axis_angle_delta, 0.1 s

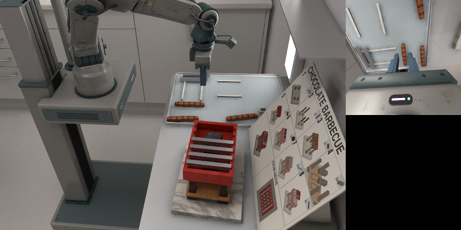R 481 -72 1002, 0 0 -100, -3 -100 0, 23. Base. Camera 521 -1031 1637, -12 76 -63, 99 12 -5

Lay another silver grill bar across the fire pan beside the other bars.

position: -0.9 5.3 -1.2; rotation: 0.11 0.14 0.98 0.4
base: 0.0 0.0 0.0
